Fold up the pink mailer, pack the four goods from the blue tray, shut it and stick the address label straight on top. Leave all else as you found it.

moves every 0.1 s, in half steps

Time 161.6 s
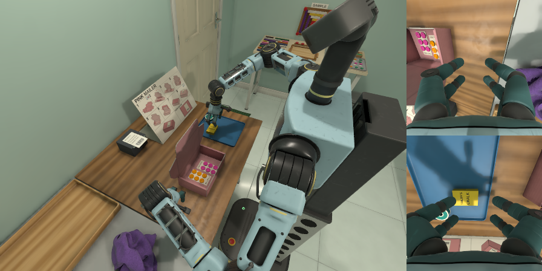C547 R515692463500600499462499407056t519464619i519536619m481536619r481464619e581605484 L474684332515594531460534415035t519526631i519475631m481474631r481526631e522639264

R491526565
R496528532
R499522510
hold
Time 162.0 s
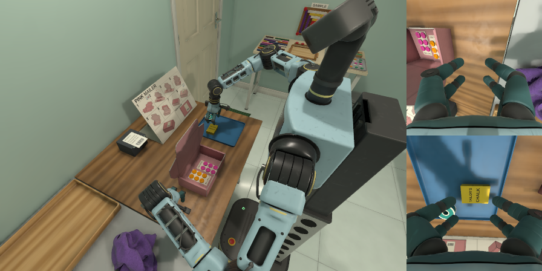C547 R514696469500600499463499407056t519464619i519536619m481536619r481464619e581607484 L474684332515594530460534415035t519526631i519475631m481474631r481526631e522639264

hold
hold
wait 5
Rt500498502i500502502m500502502r500498502
Rt500491507i500509507m500509507r500491507
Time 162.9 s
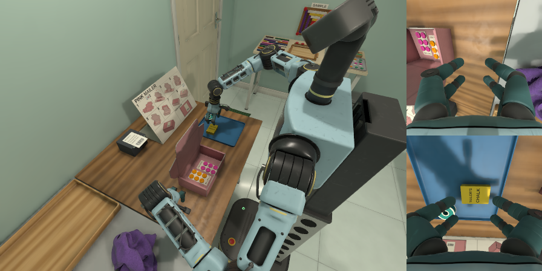C547 R514697469500600500463500407059t519462620i519537620m481538620r481462620e581607484 L474684332515594531460534415035t519526631i519475631m481474631r481526631e522639264

Rt500481511i500519511m500519511r500481511
Rt500478509i500523510m500523510r500477510
Rt500483505i500520506m500520506r500481506
Ri500513502m500513502r500488502
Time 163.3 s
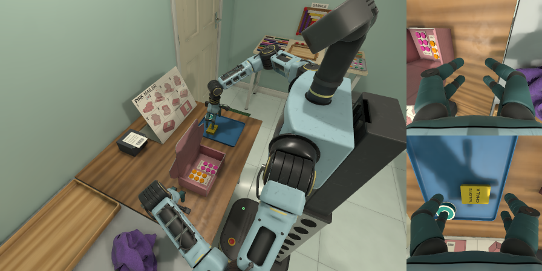C547 R514697469500600500463500407108t519438631i519562631m481562631r481438631e581607484 L474684332515594530460534415035t519526631i519475631m481474631r481526631e522639264

Rt500495500
Rt500497500m500502500
Rr500499500
R501506498t500512500i500488500m500488500r500512500
R498520499500502500500t500512500
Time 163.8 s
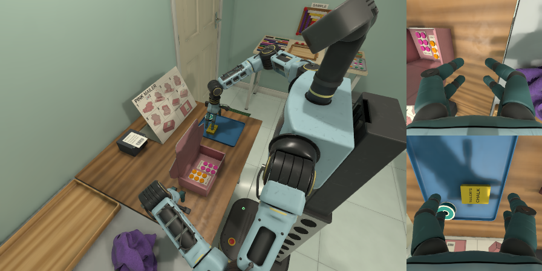C547 R514697469500600500463500407110t519437632i519564632m481564631r481437631e581607484 L474684332515594530460534415035t519526631i519475631m481474631r481526631e522639264

R498532499500504500500t500511500i500489500m500489500r500511500
R498538499500504500500t500502500i500495501m500495501r500505501
R499538497500504500500t500513501i500479501m500479501r500521501
R501536498t500503500i500495500m500495500r500505500
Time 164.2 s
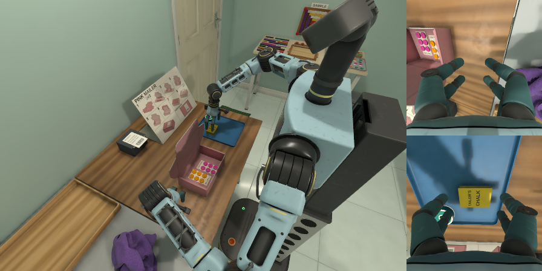C547 R514703469500600499461500408084t519449632i519550633m481550632r481451632e579610482 L474684332515594530460534415035t519526631i519475631m481474631r481526631e522639264

R501536498t500512500i500483500m500483500r500518500
R502534501t500495499i500508499m500508499r500492499e482510492
R502536501i500509499m500509499r500491499e486514491
R502538501e484516491
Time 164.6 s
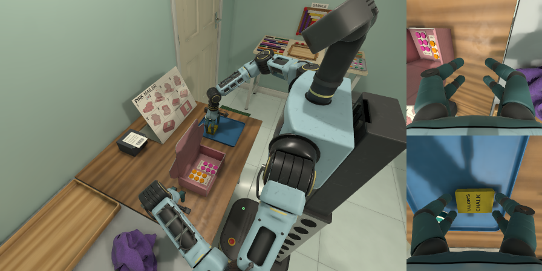C547 R513709469500600500460500408079t519451632i519546632m481547632r481454632e577612481 L474684332515594530460534415035t519526631i519475631m481474631r481526631e522639264

R503532499i500505499m500505499
R503520499
hold
hold
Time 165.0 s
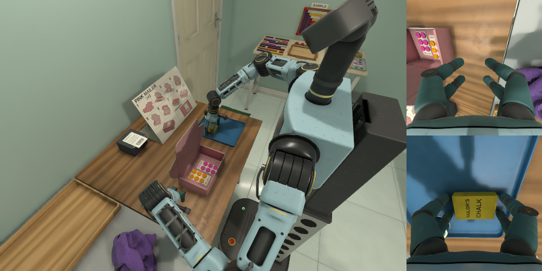C547 R513713469500600499460500408086t519449631i519551631m481551631r481449631e575614480 L474684332515594530460534415035t519526631i519475631m481474631r481526631e522639264

hold
Rt500506500i500495500m500495500r500505500
Rt500512500i500489500m500489500r500511500
Rt500511500i500489500m500489500r500511500
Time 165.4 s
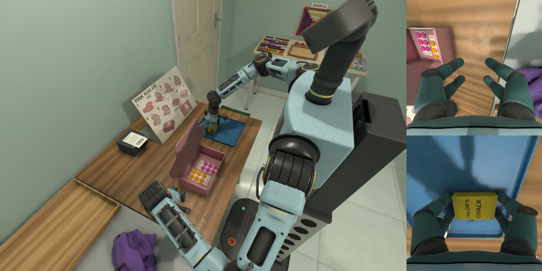C547 R513713469500600500460500408073t519457631i519545631m481545631r481455631e575614480 L474684332515594530460534415035t519526631i519475631m481474631r481526631e522639264

Rt500504500i500490500m500490500r500510500
Ri500498500m500498500r500502500
Rt500508500i500490500m500490500r500510500
Rt500513499i500482499m500482499r500518499
Rt500515499i500478498m500478498r500521498
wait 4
R502472501
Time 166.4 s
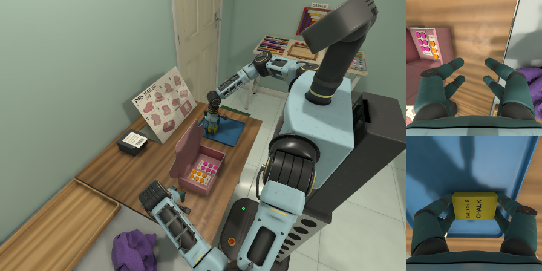C547 R514713469500600500460500408069t519458631i519544631m481544631r481458632e575614480 L474684332515594530460534415035t519526631i519475631m481474631r481526631e522639264

R502444501
R501408496
R504390487
R509398454
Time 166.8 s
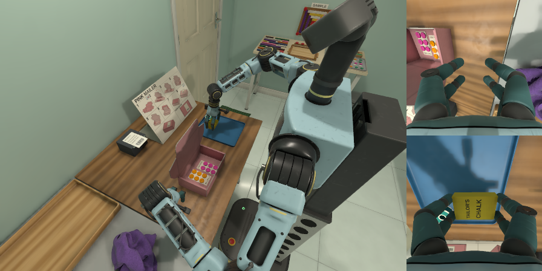C547 R514699468500600500460500408069t519458631i519544631m481544631r481458632e579609483 L474684332515594531460534415035t519526631i519475631m481474631r481526631e522639264

R516422421e504466506
R519454391501502498500
R523476375
R519490367
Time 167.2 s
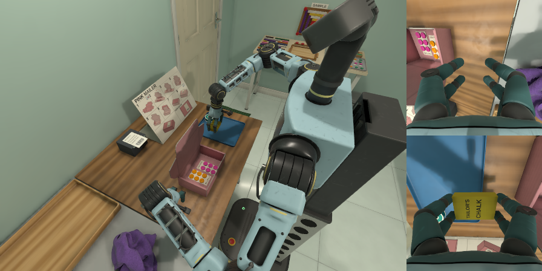C547 R516691451500600501459501409069t519458631i519544631m481544631r481458632e579605483 L474684332515594530460534415035t519526631i519475631m481474631r481526631e522639264

R509494366498502499500
R496496366e428510468
R481498367e417512458
R465498370e407516444
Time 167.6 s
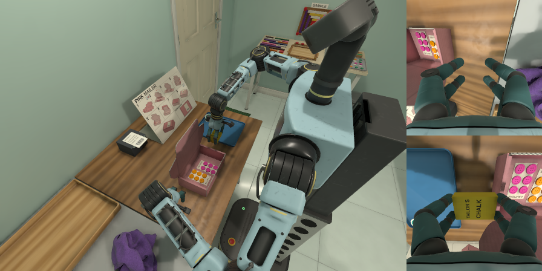C547 R515691429500600500459500409069t519458631i519544631m481544631r481458632e569606478 L474684332515594530460534415035t519526631i519475631m481474631r481526631e522639264

R453500375e404518432
R448500377498502499500e406518422
R445500379
R443500380499502502500
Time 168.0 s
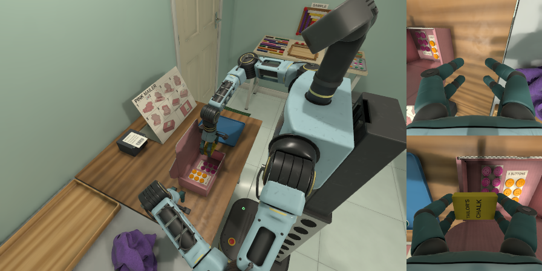C547 R506691408501600500458501409069t519458631i519544631m481544631r481458632e553609466 L473684332515594530460534415035t519526631i519475631m481474631r481526631e522639264

R441500379
R442506382
R446516389
R460544417e463532410
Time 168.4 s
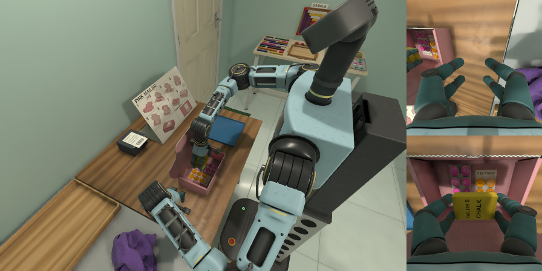C547 R497693389501600501457501410069t519458631i519544631m481544631r481458632e541614449 L473684332515594530460534415035t519526631i519475631m481474631r481526631e522639264

R475570448e481540430
R489586475e495544452
R496586492e503544465
R499570502
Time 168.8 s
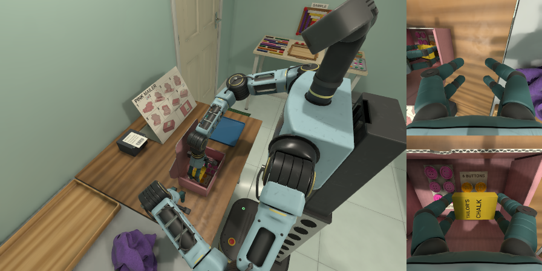C547 R494706384501600500457501410069t519458631i519544631m481544631r481458632e539620439 L474684332515594530460534415035t519526631i519475631m481474631r481526631e522639264

R503552505
R503530503
hold
hold
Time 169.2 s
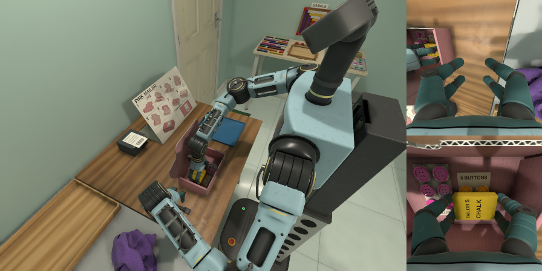C547 R494711384500600500457500410069t519458631i519544631m481544631r481458632e540624437 L473684332515594531460534415035t519526631i519475631m481474631r481526631e522639264

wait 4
R503500503
hold
hold
hold
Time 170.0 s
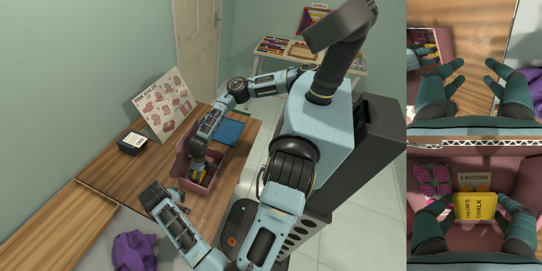C547 R495711384500600500457500409069t519458631i519544631m481544631r481458632e540624437 L474684332515594531460534415035t519526631i519475631m481474631r481526631e522639264

R501476503t500510499i500484499m500484499r500515499
R503450503t500503500i500494500m500495500r500505500
R503412505t500499500i500501500m500501500r500499500
R508390513t500497500i500503500m500503500r500497500
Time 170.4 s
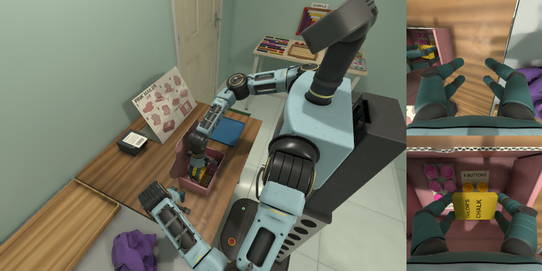C547 R495703385500600500457500410073t519457631i519546631m481545631r481457631e540621440 L473684332515594531460534415035t519526631i519475631m481474631r481526631e522639264

R525402546t500495500i500505500m500505500r500495500e513442570
R543430582t500493500i500506500m500506500r500494500e532450593
R558464612t500495500i500503500m500503500e553460608
R566482625t500498500
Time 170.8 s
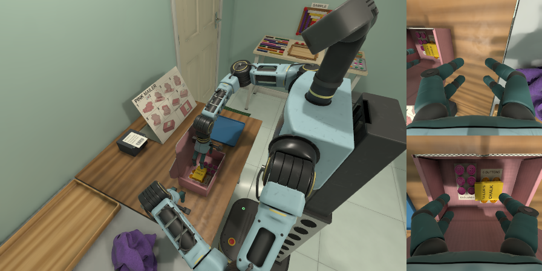C547 R501692398499600500458499409084t519450631i519550631m481550631r481451632e544612454 L474684332515594531460534415035t519526631i519475631m481474631r481526631e522639264

R569492630i500499500
R570496631
R569498630
R563498633501502498500e602480580
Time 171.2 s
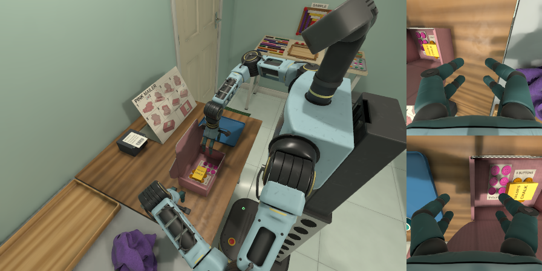C547 R511691419499600500458499409083t519450631i519550631m481550631r481450632e558609471 L474684332515594531460534415035t519526631i519475631m481474631r481526631e522639264

R554498636e600480567
R542500640e596480555
R524502643e585480543
R505502645
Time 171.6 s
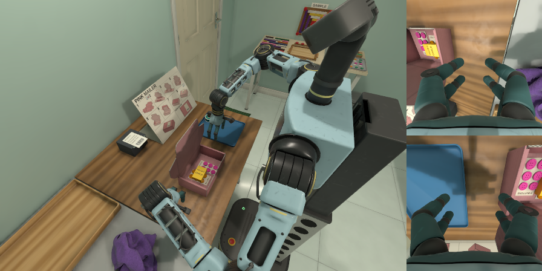C547 R517691442500600499457499410083t519450631i519550631m481550631r481450632e574606481 L474684332515594531460534415035t519526631i519475631m481474631r481526631e522639264

R492502645
R482502644
R480502643
R478502642
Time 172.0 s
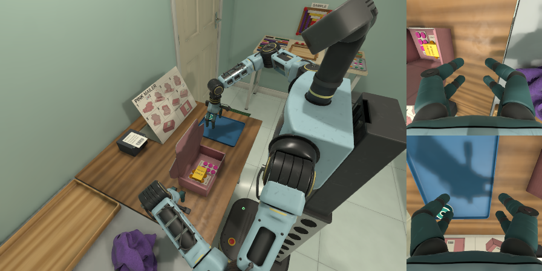C547 R514691466500600499457499410083t519450631i519550631m481550631r481450632e581605484 L474684332515594531460534415035t519526631i519475631m481474631r481526631e522640264

R477500644
R477502640e485504495
R480510624
R483516602
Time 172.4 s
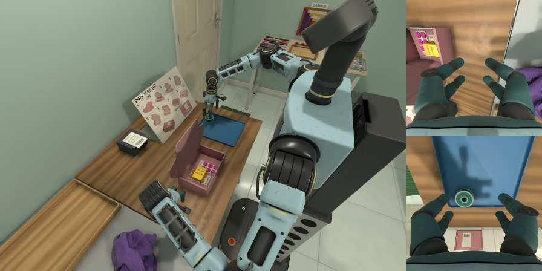C547 R510692488501600499457499410083t519450631i519550631m481550631r481450632e580606483 L474684332515594530460534415035t519526631i519475631m481474631r481526631e522639264

R489526566
R496528532
R499522510
hold
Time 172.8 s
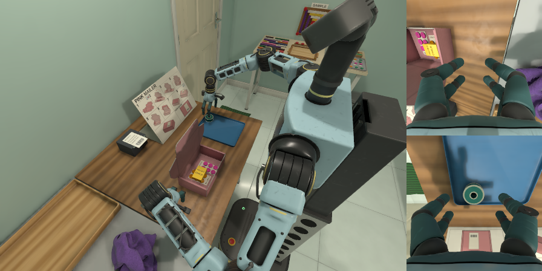C547 R509697494500600499457500410083t519450631i519550631m481550631r481450632e577608482 L474684332515594530460534415035t519526631i519475631m481474631r481526631e522639264

hold
hold
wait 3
R501498496
hold
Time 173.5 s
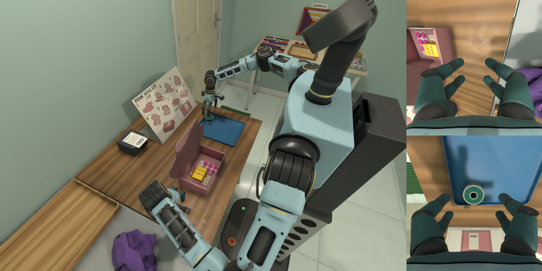C547 R509697494500600500457500410083t519450631i519550631m481550631r481450632e577609482 L474684332515594530460534415035t519526631i519475631m481474631r481526631e522639264

hold
hold
hold
R502516501t500512500i500489500m500489500r500510500
R501534503
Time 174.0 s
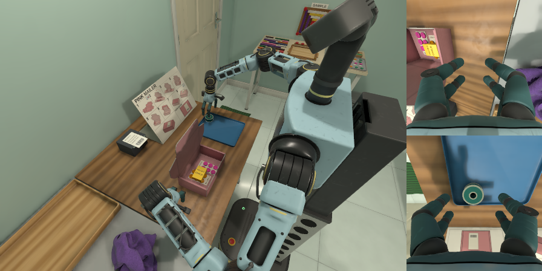C547 R509697494500600500457500410078t519453631i519548631m481548631r481452632e577609482 L474684332515594530460534415035t519526631i519475631m481474631r481526631e522639264

R501548503t500510500i500489500m500489500r500510500
R501552503i500496500m500496500r500504500
R501550503i500497500m500496500r500504500
R502548501t500504499i500495499m500495499r500505499
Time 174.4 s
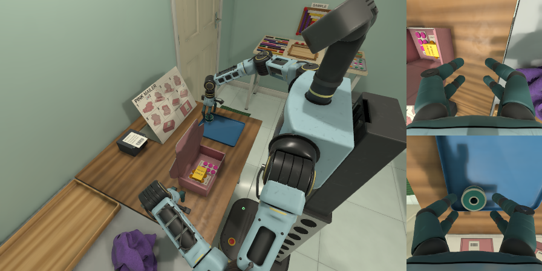C547 R509706494500600500457500410059t519463631i519538631m481539631r481461632e574613480 L474684332515594530460534415035t519526631i519475631m481474631r481526631e522639264

R503544499t500501500i500498500m500498500r500503500
R503540499r500501500
R503528499i500501500
hold
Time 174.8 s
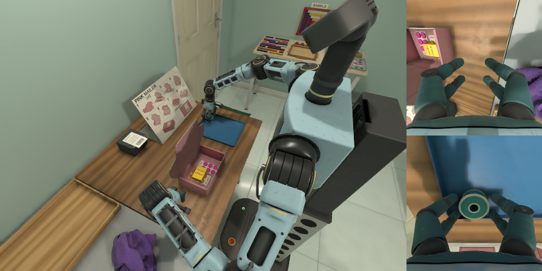C547 R509712494500600500457500410056t519464631i519536631m481537631r481464631e572618478 L474684332515594530460534415035t519526631i519475631m481474631r481526631e522639264

hold
hold
hold
Rt500512500i500488500m500488500r500512500
hold
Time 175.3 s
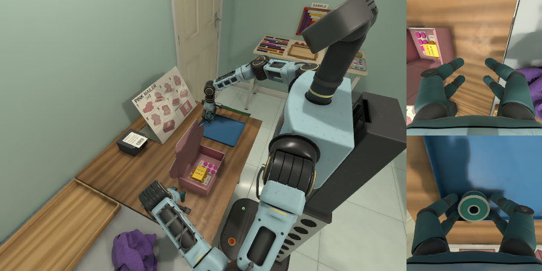C547 R509713494500600500457500410052t519466631i519535631m481535631r481466632e572618478 L474684332515594530460534415035t519526631i519475631m481474631r481526631e522639264

Rt500511500i500488500m500488500r500512500
Rt500502499i500496499m500495499r500505499
Rt500507498i500488497m500488497r500512497
Rt500512496i500481494m500480494r500519494
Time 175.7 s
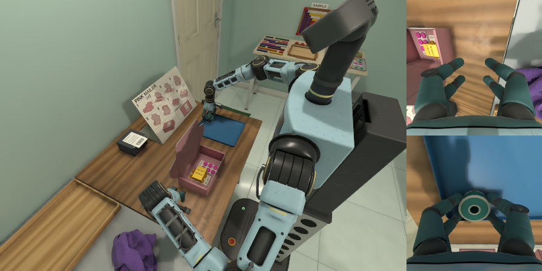C547 R509713495500600500457500410039t519473631i519528631m481528632r481472632e572618478 L474684332515594530460534415035t519526631i519475631m481474631r481526631e522639264

Ri500481494r500520493
hold
Rm500482494r500519494
hold
hold
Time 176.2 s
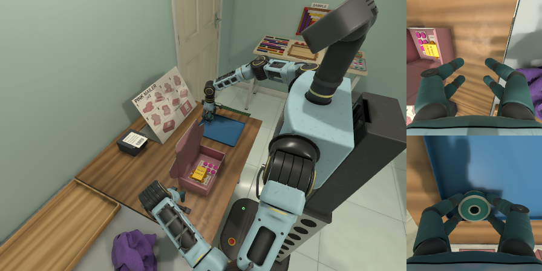C547 R509713494500600500457500410036t519475630i519527631m481526631r481473631e572618478 L474684332515594530460534415035t519526631i519475631m481474631r481526631e522639264

R501472498e502480507
R501442498e511462516
R502406494500498500500
R508388484500494500500
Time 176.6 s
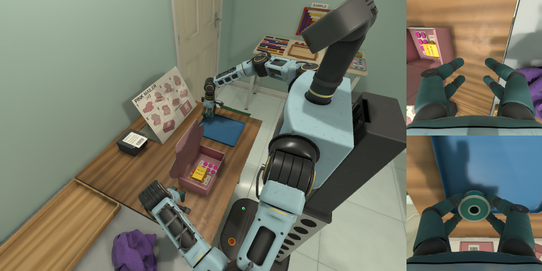C547 R509706494500600500457500410035t519476630i519527631m481526630r481473631e574613480 L474684332515594530460534415035t519526631i519475631m481474631r481526631e522639264

R516400453498484499500
R525426420498472499500
R530458390498462499500
R533478374498456499500
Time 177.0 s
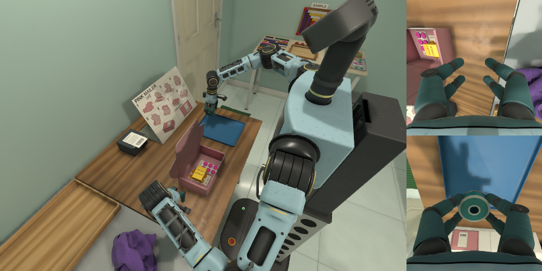C547 R512692484500600500469500405035t519476630i519527631m481525630r481473631e582606484 L474684332515594530460534415035t519526631i519475631m481474631r481526631e522639264

R536490366498452499500e513488504
R538494365499452497500i500481494m500485496e502492501
R538496365499452497500e488490498
R536496365498452499500e484496497
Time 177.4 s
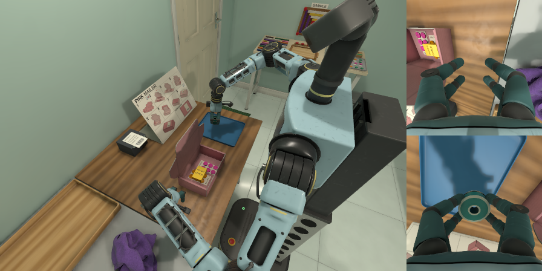C547 R517691462500600500495500400034t519477630i519527631m481525630r481473631e583604484 L474684332515594530460534415035t519526631i519475631m481474631r481526631e522639264

R534496366498452499500
R530496371498452499500
R521498380498452499500
R509500391498452499500
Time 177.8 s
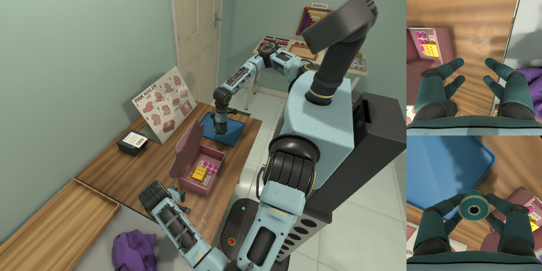C547 R522691441500600500522500402033t519477630i519527631m481524630r481473631e578604483 L474684332515594530460534415035t519526631i519475631m481474631r481526631e522639264

R497500402498452499500
R485500411498452499500
R476500420498452499500
R470500427500452500500t499506498e433504461
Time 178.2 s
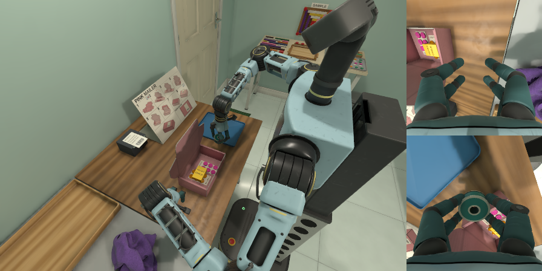C547 R520691426501600500548500412033t519478630i519527631m481524630r481473631e568606478 L474684332515594530460534415035t519526631i519475631m481474631r481526631e522639264

R464500431499452502500e432498456
R461500432499452502500e435500453
R459500434497452501500
R458500436499452502500
